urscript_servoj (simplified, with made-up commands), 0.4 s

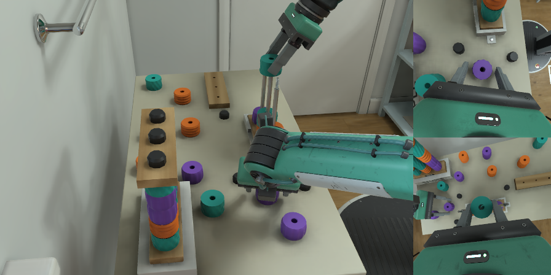R joints 116 11 -105 111 -102 73 97, 540 63 215, 53 7 -85, 12 -99 0, 46. L joints 100 58 -122 101 125 -53 105, 552 261 29, -8 -52 -85, -99 15 0, 64. Torso joints 527. Base. Camera 645 881 616, 4 -80 -59, -100 -4 -2
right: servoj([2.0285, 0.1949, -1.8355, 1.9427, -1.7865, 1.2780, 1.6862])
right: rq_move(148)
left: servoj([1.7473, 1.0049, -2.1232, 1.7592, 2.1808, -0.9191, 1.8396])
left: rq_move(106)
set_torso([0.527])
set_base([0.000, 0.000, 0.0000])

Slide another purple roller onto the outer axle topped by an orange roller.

right: servoj([2.0095, 0.1885, -1.8519, 1.9461, -1.8141, 1.2690, 1.7042])
right: rq_move(170)
left: servoj([1.7464, 0.9943, -2.1444, 1.7533, 2.1888, -0.8979, 1.8270])
set_base([0.000, 0.000, -0.0001])
